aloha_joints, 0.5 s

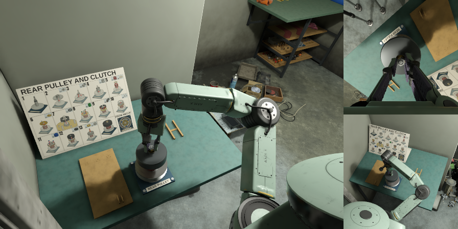R joints 43 115 -69 107 -60 100 -72, 626 124 1027, 0 0 -100, 60 80 0, 19. Torso joints 610. Base. Camera 166 337 1699, 60 -37 -71, -46 -88 7
[0.759, 1.999, -1.212, 1.867, -1.046, 1.753, -1.264, 0.15, 0.610, 0.000, 0.000, 0.000]

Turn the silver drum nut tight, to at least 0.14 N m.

[0.765, 2.003, -1.214, 1.869, -1.042, 1.747, -0.851, 0.09, 0.611, 0.000, 0.000, 0.000]
